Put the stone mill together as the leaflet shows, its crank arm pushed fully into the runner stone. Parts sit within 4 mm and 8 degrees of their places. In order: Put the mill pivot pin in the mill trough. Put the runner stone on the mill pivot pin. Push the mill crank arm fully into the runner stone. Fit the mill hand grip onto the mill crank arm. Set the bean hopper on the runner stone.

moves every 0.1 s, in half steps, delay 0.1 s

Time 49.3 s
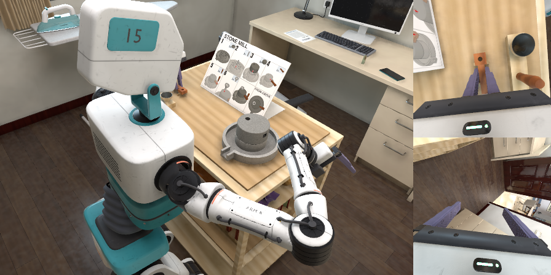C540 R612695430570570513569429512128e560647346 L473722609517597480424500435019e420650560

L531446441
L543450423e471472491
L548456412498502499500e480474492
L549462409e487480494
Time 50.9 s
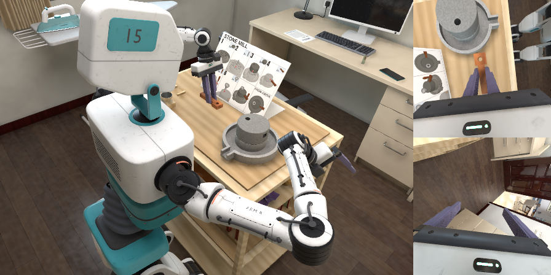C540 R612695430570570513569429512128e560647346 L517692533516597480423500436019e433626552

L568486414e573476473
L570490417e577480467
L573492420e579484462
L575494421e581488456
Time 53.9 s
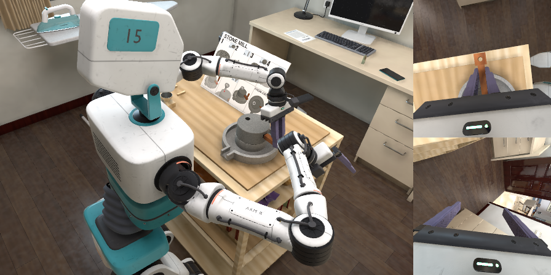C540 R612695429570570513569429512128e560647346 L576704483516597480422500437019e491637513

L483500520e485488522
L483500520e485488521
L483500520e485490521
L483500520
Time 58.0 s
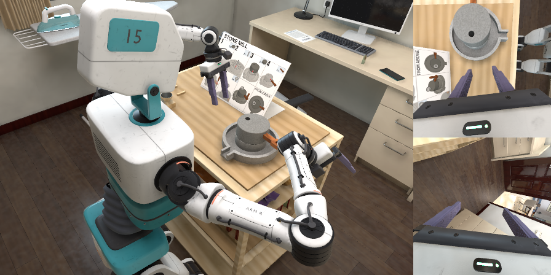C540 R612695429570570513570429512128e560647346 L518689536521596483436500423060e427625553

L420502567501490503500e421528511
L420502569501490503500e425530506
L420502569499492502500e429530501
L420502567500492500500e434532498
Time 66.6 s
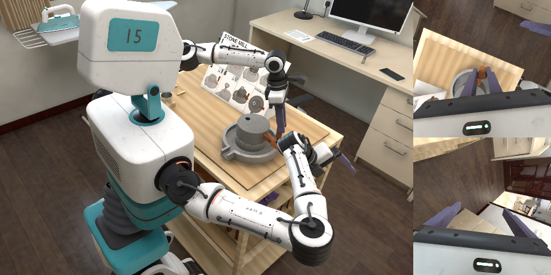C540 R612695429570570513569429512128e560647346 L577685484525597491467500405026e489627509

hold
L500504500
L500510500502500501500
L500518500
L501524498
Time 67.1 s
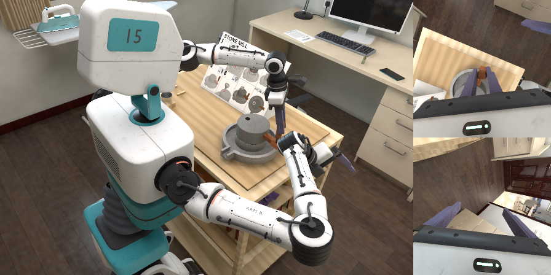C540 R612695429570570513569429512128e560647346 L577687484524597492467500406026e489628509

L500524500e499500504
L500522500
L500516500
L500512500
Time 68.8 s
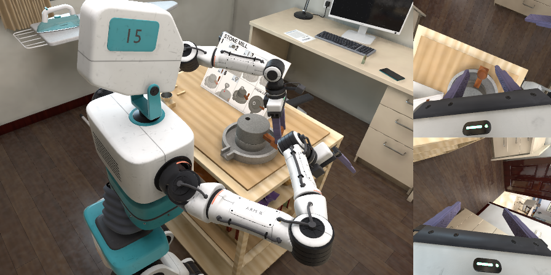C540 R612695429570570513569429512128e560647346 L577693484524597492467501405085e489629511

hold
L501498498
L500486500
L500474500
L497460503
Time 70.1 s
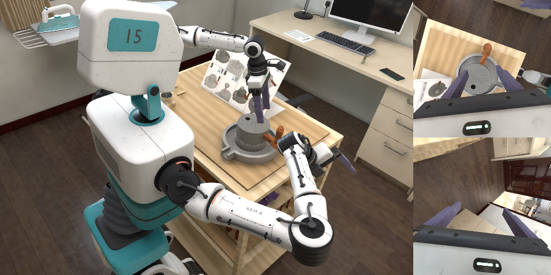C540 R612695429570570513570429512128e560647346 L557680501524597491461501408085e469618530

L416516568499512502500e420506567
L416518568499512502500e420514561
L416520568499512502500e418518554
L416520568499512502500e418522548
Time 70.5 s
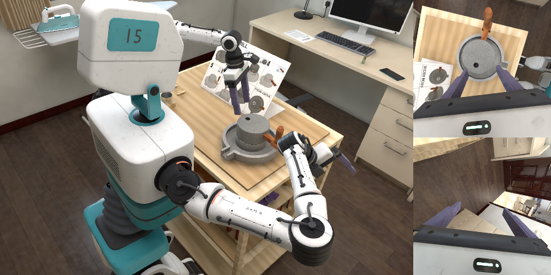C540 R612695429570571513570429512128e560647346 L541683514524596488453501412085e455620542

L416518568501512503500e418526542
L416518568501512503500e418528535
L418520569499512502500e418530529
L416520568499512502500e419534523
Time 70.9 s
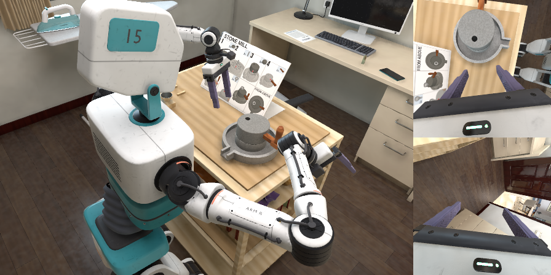C540 R612695429570570513569429512128e560647346 L522687530522597486445501416085e436626552

L416518568499512502500e421536517
L416518568501512503500e423536512
L416520568501512503500e427538507
L417520566499512502500e430538501
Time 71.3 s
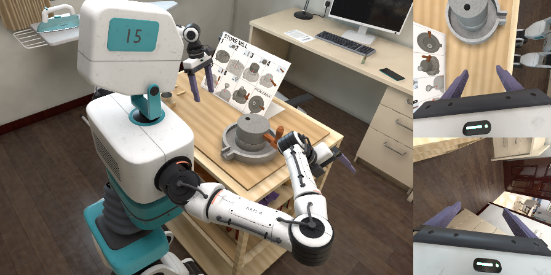C540 R612695429570570513569429512128e560647346 L504691545521597484438500422085e417634556

L418518569500512500500e438536497
L418518569502512501500
L417522566501512503500
L418524567501512503500
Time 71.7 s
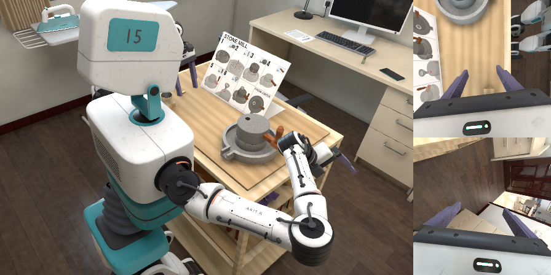C540 R612695429570570513570429512128e560647346 L485696561519596482430501428085e402643556

L420528567499510502500
L424532562500510500500
L433536555502508501500
L450538541
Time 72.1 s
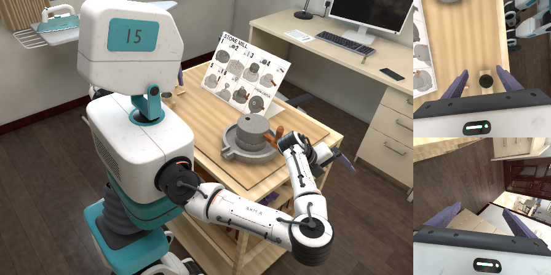C540 R612695429570570513569429512128e560647346 L466703576518596480424500435085e390652553

L466540527501502503500
L483534516
L493524508
L497514503
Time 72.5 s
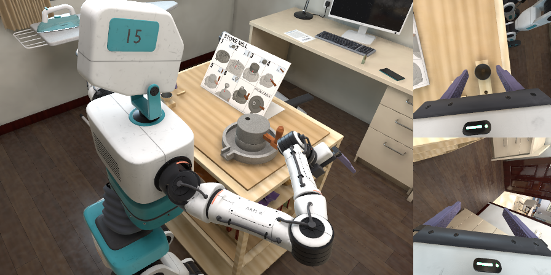C540 R612695429570570513569429512128e560647346 L462710581517597480424500436085e389654553

hold
hold
hold
L501508498
L501518498
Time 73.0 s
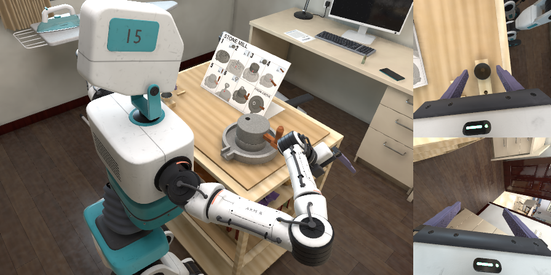C540 R612695429570570513569429512128e560647346 L461711581516597480424500435085e388655552

L500528500
L500534500
L500528500
L500518500
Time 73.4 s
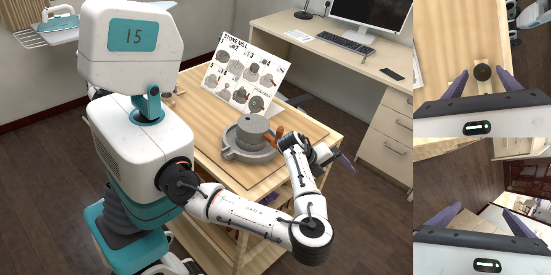C540 R612695429570570513569429512128e560647346 L461717581516597480424500435085e388656552

L500508500
hold
hold
L500500500500500500460
L500500500500500500460
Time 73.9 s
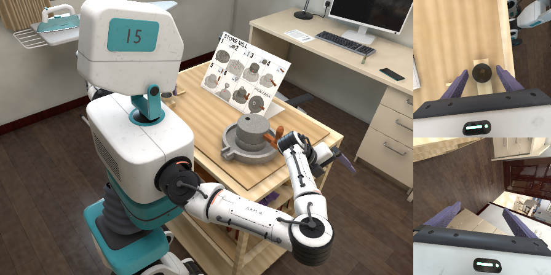C540 R612695429570570513569429512128e560647346 L461719581516597480424500435085e388656552

L500500500500500500460
L500500500500500500460
L500500500500500500460
L500500500500500500490
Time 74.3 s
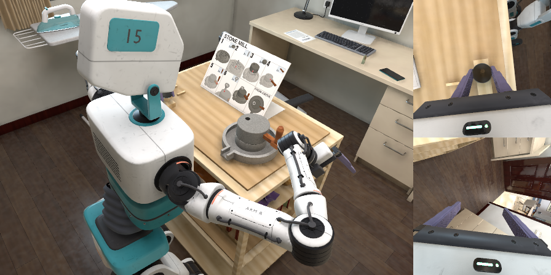C540 R612695429570570513569429512128e560647346 L461719581516597480424500435053e388656552

L500498500500500500490
L500488500500500500490
L502474501
L505458497e504484499
L511446493
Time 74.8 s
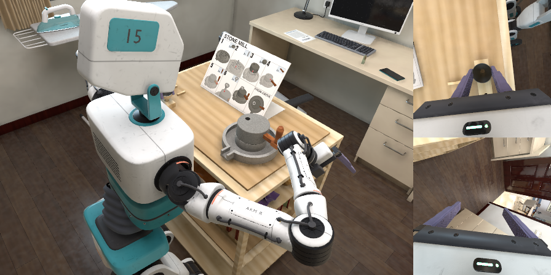C540 R612695430570570513569429512128e560647346 L462714580517597480424500435053e388655552

L522446484
L536454473
L556456461
L570456449
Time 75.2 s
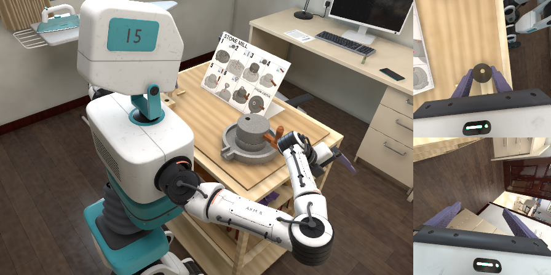C540 R612695429570570513569429512128e560647346 L468704576516597481424500435053e391651553

L579462443
L584468440e551460510
L586472439499498497500
L585472441
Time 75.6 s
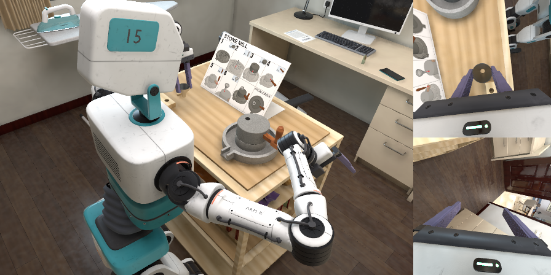C540 R612695429570570513569429512128e560647346 L486696563516597481424500435053e402644556

L584474440
L584474438e571462499
L586474439e575460494
L585474441e578464491
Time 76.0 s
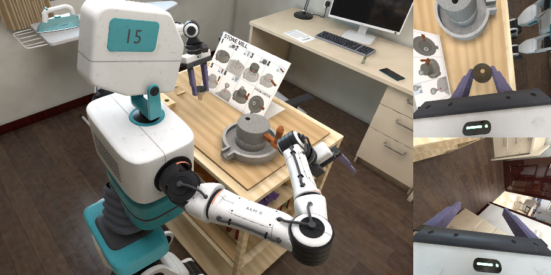C540 R612695430570570513569429512128e560647346 L504690549516597481424500435053e417636557

L585476441e579472487
L584474438e582472479
L584474438e584472474
L586474439500498500500e585476468
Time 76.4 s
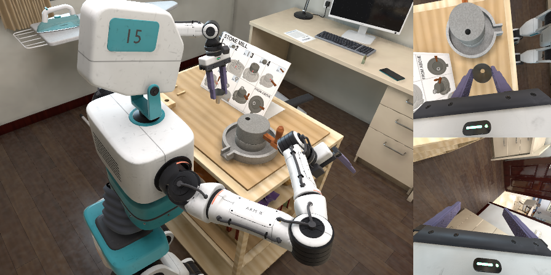C540 R612695429570570513569429512128e560647346 L523685535516597480424500435053e435628553

L585478441e585482463
L583484442e580486460
L573492447e568494463
L560502456e556500467
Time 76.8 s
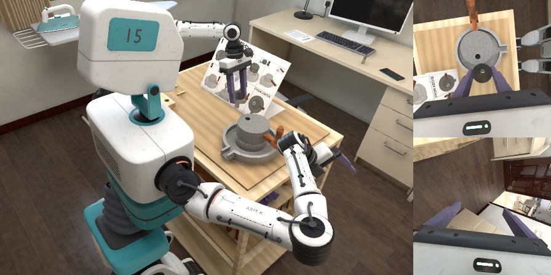C540 R612695429570570513569429512128e560647346 L542680522516597480425499434053e455624544

L545516470
L531524480
L518524489
L506522494
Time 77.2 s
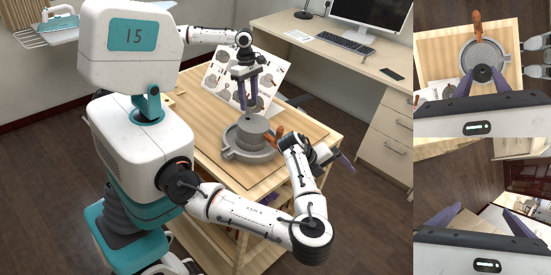C540 R612695429570570513569429512128e560647346 L551684515516597480425499434053e465625539

L501514498
L499506502
hold
L500502500
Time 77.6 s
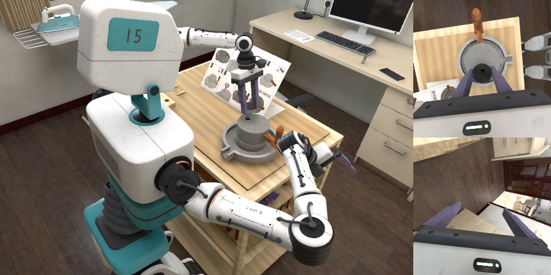C540 R612695429570570513569429512128e560647346 L551687515517597481425500434053e466626539

hold
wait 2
L501502498
L501508498
L501516498501500498500
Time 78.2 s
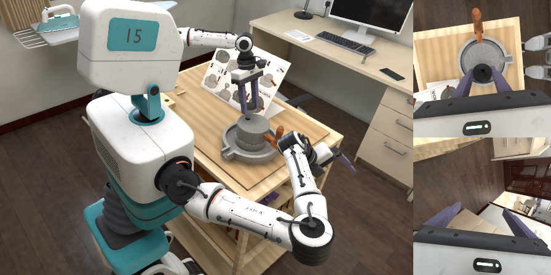C540 R612695429570570513569429512128e560647346 L551687515516597481425500434053e466627539

L500522500
L500524500
L501522498
L500516500
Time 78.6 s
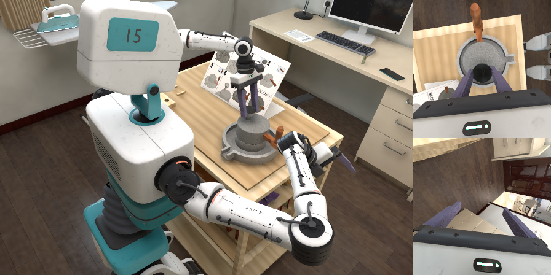C540 R612695430570570513569429512128e560647346 L551691515517597481425500434053e465628540

L500510500e501498498
hold
hold
hold
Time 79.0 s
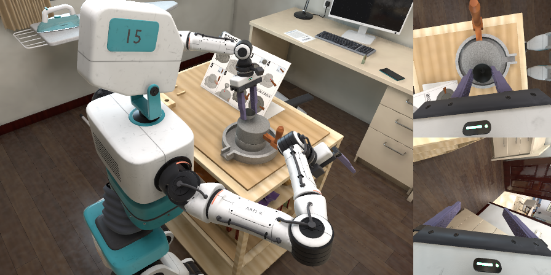C540 R612695429570570513569429512128e560647346 L551694515517597481425500434053e465629540

L501500498500500500540
L501500498500500500540
L501500498500500500540
L501500498500500500540
L503500499498500499540
L502500501498500499540
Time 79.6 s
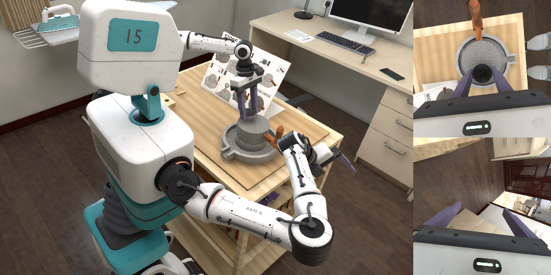C540 R612695429570570513569429512128e560647346 L551694514517597481425500434078e466629540

L499502502500500500540
hold
hold
hold
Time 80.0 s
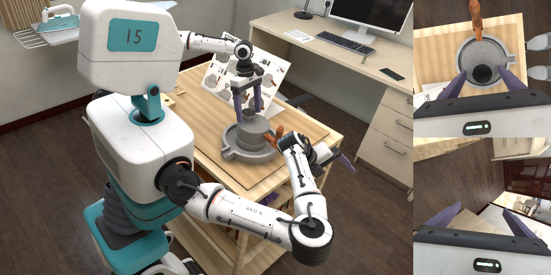C540 R612695429570570513569429512128e560647346 L551694514517597481425500434118e466629540

hold
hold
L500494500
L500486500
L500470500
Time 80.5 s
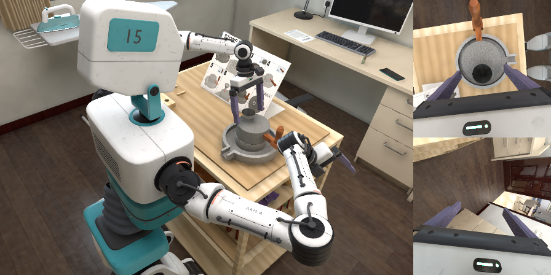C540 R612695429570570513569429512128e560647346 L551693514517597481425500434128e465628540

L500452500
L500434500
L501424498e502470480
L500426500e503468476
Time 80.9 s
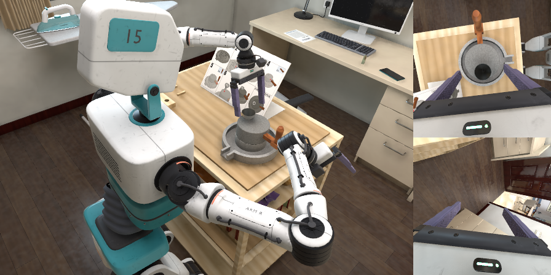C540 R612695429570570513569429512128e560647346 L551681515517597481425500434128e466623537

L500438500
L500456500
L500472500
L500486500
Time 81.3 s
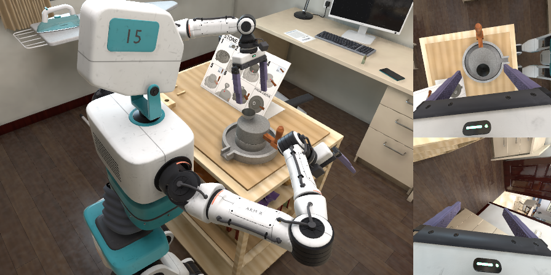C540 R612695429570570513569429512128e560647346 L551669515517597481425500434128e466620534

hold
hold
hold
hold
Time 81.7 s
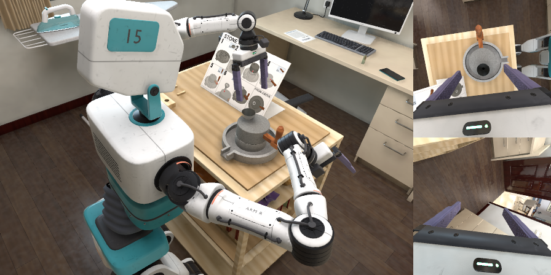C540 R612695429570570513569429512128e560647346 L551668515517597481425500434128e467620533

hold
L500500500
hold
hold
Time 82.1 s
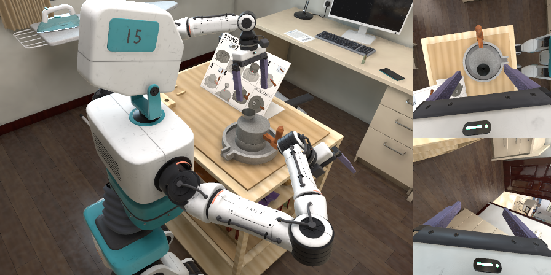C540 R612695429570570513569429512128e560647346 L551668515517597481425500434128e467620533

hold
hold
hold
hold
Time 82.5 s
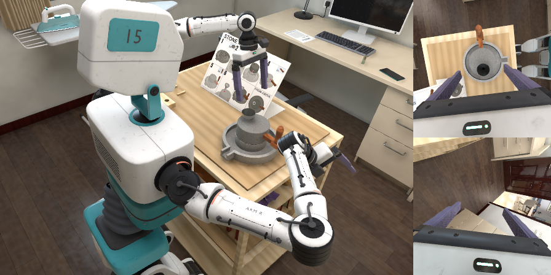C540 R612695429570570513569429512128e560647346 L551668515517597481425500434128e467620533

done
